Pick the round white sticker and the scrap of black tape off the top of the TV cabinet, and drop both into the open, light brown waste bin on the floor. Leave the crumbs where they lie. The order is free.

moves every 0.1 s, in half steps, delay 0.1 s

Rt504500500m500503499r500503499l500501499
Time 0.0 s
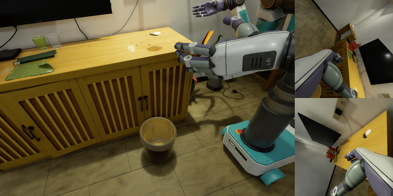C539 R575541503430488430430531564093t515490622i521603619m504605623r487605619l472601598e654603475 L525526333469498595589466529093t515510622i521397619m504395623r487394619l472399598e611584312

Rt519511499m500515495r498510495l497506496
Rm500515495l496504498
Rt516508498m500515494r498509495l496504497
Rt513502498m500515493r498512493l497504497
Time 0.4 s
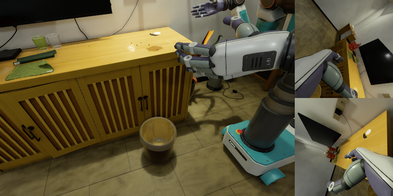C539 R575541503430488430430531564093t532500621i521603619m504619618r486614615l468606596e654603475 L525526333469498595589466529093t515510622i521397619m504395623r487394619l472399598e611584312

Rt511501498m500514492r499512492
Rt510500498m500513492r499510493l499504497
Rt509501498m501510493r499508493l499504497
Rt508501498m501507495r499508492l499504496
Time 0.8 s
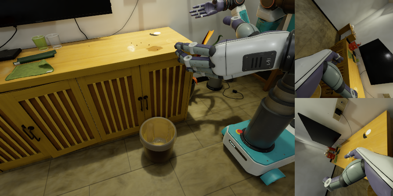C539 R575541503430488430430531564093t546500619i521603619m504637609r484628606l466611592e654603475 L525526333469498595589466529093t515510622i521397619m504395623r487394619l472399598e611584312

Rt506501498m500506496r499507493l499504496
Rt503500499l499504496
Rt503498499l499503496
Rt503498499m500502498l499503497
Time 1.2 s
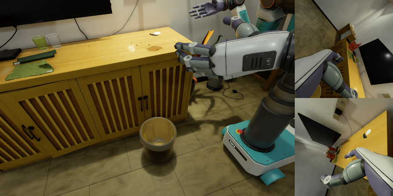C539 R575541503430488430430531564093t553501617i521603619m504644604r483636599l465616587e654603475 L525526333469498595589466529093t515510622i521397619m504395623r487394619l472399598e611584312

Rt503499499m500503497
R499500502t503499499
R492502512504502497500t502499497
R480506526507504495500t504496500 L502498501
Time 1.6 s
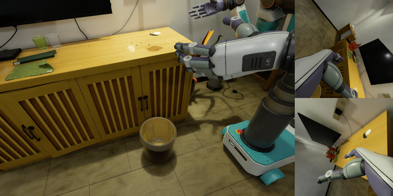C539 R574542503430489430430531565093t558497616i521603619m504647601r483636598l464618585e654603475 L525526332469498595589466529093t515510622i521397619m504395623r487394619l472399598e611584312

R465510541512506490500t505496500
R453514557519508485500t505495499e500472556
R439520570525512482500t508496495e500462570
R426528577533514476500t509499495e493456575 L497500501
